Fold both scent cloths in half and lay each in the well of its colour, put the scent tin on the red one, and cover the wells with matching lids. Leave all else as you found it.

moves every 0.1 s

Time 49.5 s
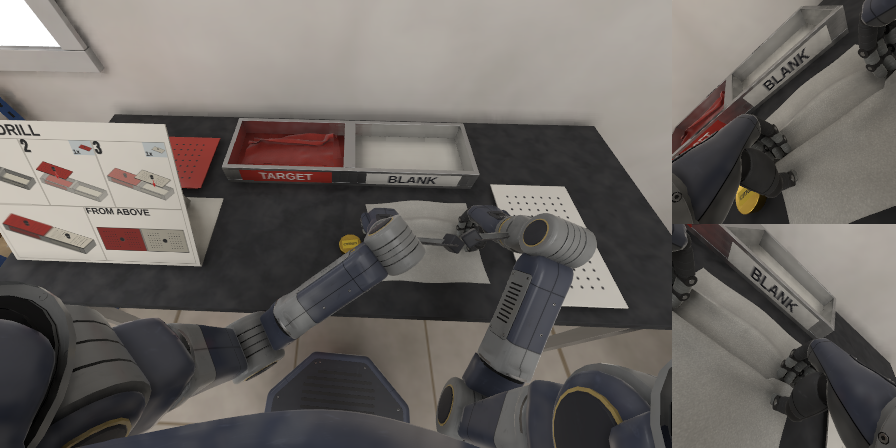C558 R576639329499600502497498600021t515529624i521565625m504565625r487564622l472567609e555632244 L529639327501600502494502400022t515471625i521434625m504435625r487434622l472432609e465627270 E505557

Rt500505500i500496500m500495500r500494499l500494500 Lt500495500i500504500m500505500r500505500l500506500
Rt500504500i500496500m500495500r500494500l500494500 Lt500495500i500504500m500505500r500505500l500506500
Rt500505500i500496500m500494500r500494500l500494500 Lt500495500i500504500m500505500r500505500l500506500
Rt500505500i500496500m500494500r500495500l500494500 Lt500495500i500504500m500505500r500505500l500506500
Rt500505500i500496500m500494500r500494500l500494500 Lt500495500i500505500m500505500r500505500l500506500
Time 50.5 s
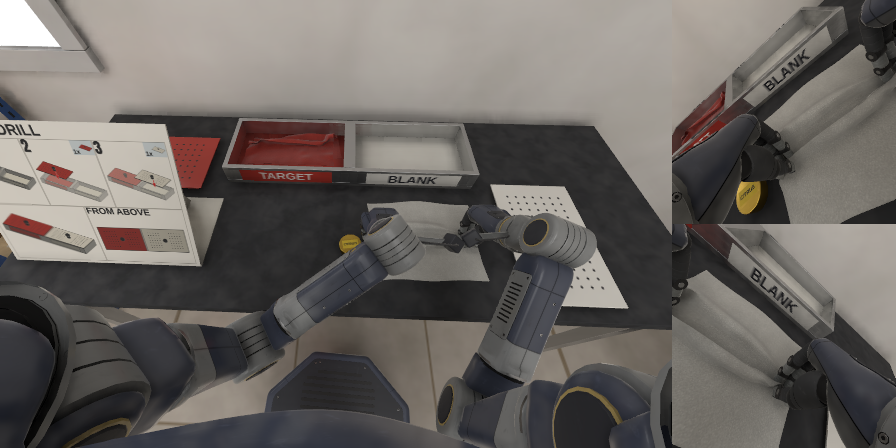C558 R576639329499600502497498600000t515538626i521555626m503552627r487547622l472550610e555632244 L529639327502600502494502400000t515460626i522444626m504447627r487450622l472450610e465627270 E505557

Rt500505498m501496498 Lt500497498i499508498m500503498
Rt501514496i499493497m501494497 Lt500486496i499506498m500505497
Rt501521493i498490496m501492497 Lt501478494i499508497m500505497
Rt502526491i498488495m501491496 Lt502472490i499511495m501508496
Lt502473490
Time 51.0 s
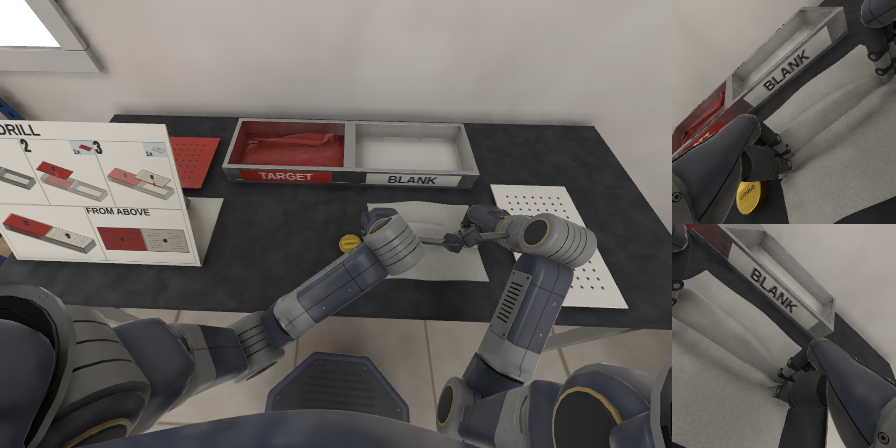C558 R576639329499600502497498600000t515538626i521554626m504551627r487547621l473549610e555632244 L529639327502600502494502400000t515459626i522447626m503449626r487453622l472451610e465627270 E505557

L499501500
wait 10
L499500500
R500499500 L499499500
R500496500 L499497500
R499494499 L499495500
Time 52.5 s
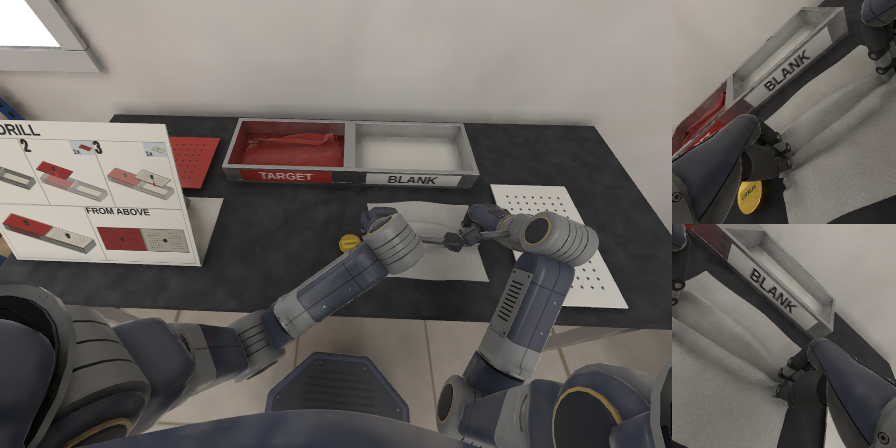C558 R576638329499600502497498600000t515539626i521554627m504551627r487547621l473549610e555632245 L528638327501600502494502400000t516458626i523446626m504448626r487453622l472451610e465627270 E505557

R499491498 L500492500
R499489498501499500500 L500489501501501500500
R499486498502499500500 L500486501
R499484498502499500500 L500484502502501500500
R499483498502498500500 L500483502502502500500
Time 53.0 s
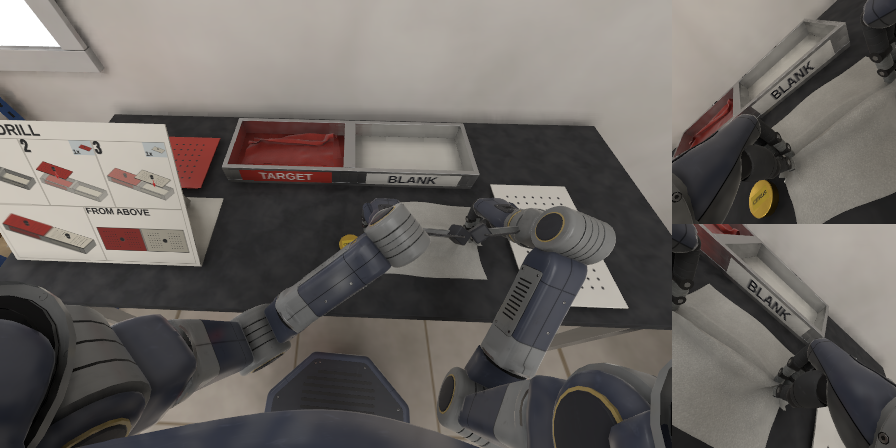C558 R576632328499600504496496600000t515539626i521554627m504551627r487547621l473549610e556631248 L529632328501600504492504400000t516458626i523446626m504448626r487453622l472451610e467626273 E505557

R499484498 L500484502502502500500
R499486498502499500500 L500486503502502500500
R498490498 L499490502502501500500
R498493498501499500500 L499493501
R499495499 L500495500
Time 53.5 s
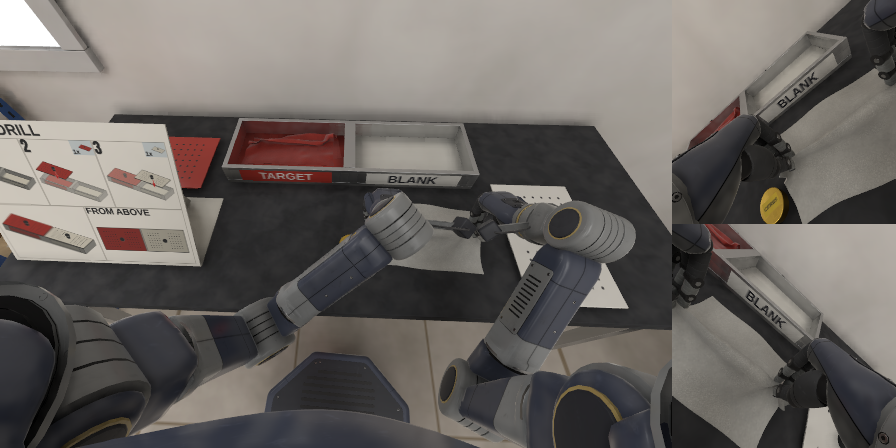C558 R576625328499600507493493600000t515539626i521555627m504551627r487547621l473549610e557631251 L529625330501600507490507401000t516458626i523446626m504448626r487453622l472451610e469625275 E505557

L500498499500501500500
L499500499
hold
hold
hold
R498489504502499499500 L499489505502500500500
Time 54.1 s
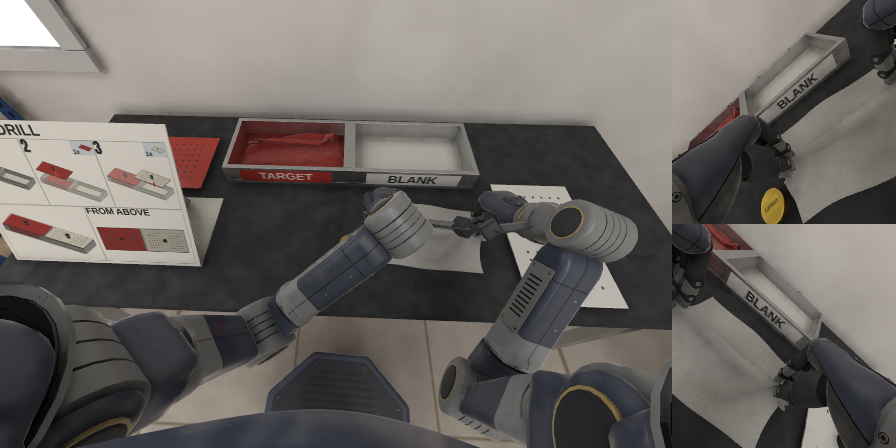C558 R576625328499600507493493600000t515539626i521555627m504551627r487547621l473549610e557631251 L529625330501600507489507401000t516458626i523446626m504448626r487453622l472451610e469625275 E505557

R498477510504499499500 L499477511504501500500
R498467516505499500500 L498467516505502500500
R498462519506498500500 L498462519506502500500
R497459521506498499500 L498459520507502500500
R497459521507498499500 L498459521507502500500
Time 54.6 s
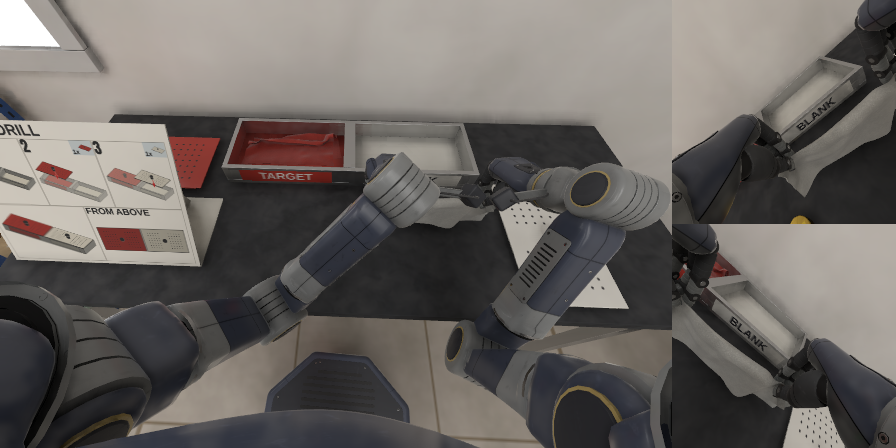C558 R575608337500599516490484598000t515539626i521555627m504551627r487547621l473549610e562626268 L529608339502599516486516402000t516458626i523446626m504449626r487453622l472451610e475618284 E505557

R498460523507499500500 L497460523507502500500
R498462526506499500500 L497463526506502500500
R497468530506499499500 L498468531506502500500
R497474534506499499500 L498475535506502500500
R498482539505499500500 L497482538505502499500
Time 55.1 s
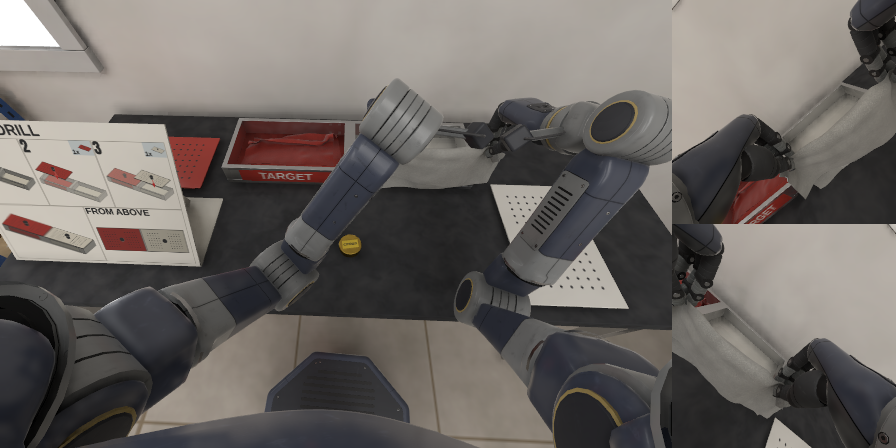C558 R574589354500596527488473596000t515539626i521555627m504551627r487547621l473549610e566615285 L528589356502596527482527405000t516458626i523446626m504449626r487453622l472451610e479608295 E505557

R498488541504499500500 L497488541504501499500
R498494542 L498494542503501500500
R498497540503500499500 L499497540502501500500
R498498533503500499500 L499498533502500499500
R499498525 L498498525502500499500
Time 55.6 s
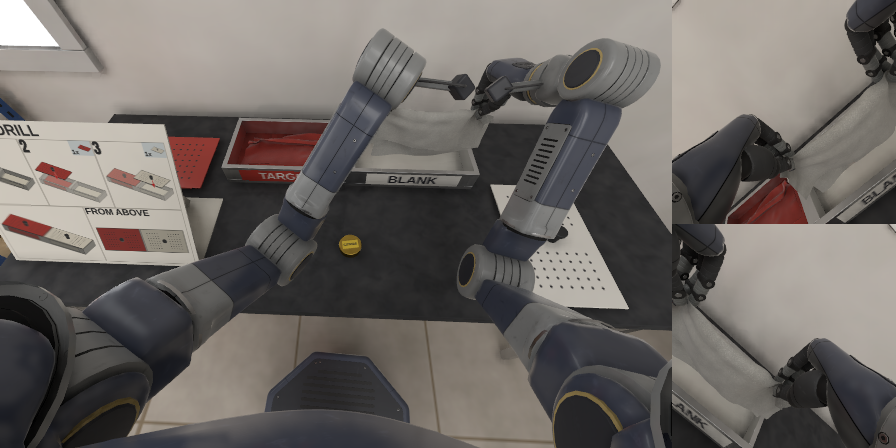C558 R574586374500595531487469594000t515539626i521555627m504551627r487547621l473549610e566608294 L527586376502595531480531407000t516458626i523446626m504449626r487453622l472451610e478601303 E505557

R500499513502500500500 L498499512
L499499503
L500499499501500500500
R499499498
hold
